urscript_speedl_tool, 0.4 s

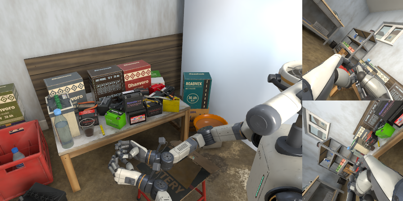R -172 610 622, -91 -15 -39, -40 1 92, 5, tips 17 33 106, 18 62 108, 6 43 74, -10 40 66, -21 39 59. L -167 650 618, -45 0 89, 87 24 44, 10, tips 16 -34 124, 24 -61 125, 6 -59 125, -10 -43 56, -22 -42 51. Camera 1107, -2 51 86, 100 3 0

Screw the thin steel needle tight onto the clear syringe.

speedl(in_tool([0.025, -0.025, -0.033, 0.39, 0.00, -0.01]), a=5) # right
rq_move(243) # right
set_thumb([0.000, 0.000, 0.000]) # right
set_index([0.000, 0.000, 0.000]) # right
set_middle([0.000, 0.000, 0.000]) # right
set_ring([0.000, 0.000, 0.000]) # right
set_little([0.000, 0.000, 0.000]) # right
speedl(in_tool([0.028, 0.027, -0.023, -0.37, 0.05, 0.00]), a=5) # left
rq_move(255) # left
set_thumb([0.000, 0.000, 0.000]) # left
set_index([0.000, 0.000, 0.000]) # left
set_middle([0.000, 0.000, 0.000]) # left
set_ring([0.000, 0.000, 0.000]) # left
set_little([0.000, 0.000, 0.000]) # left
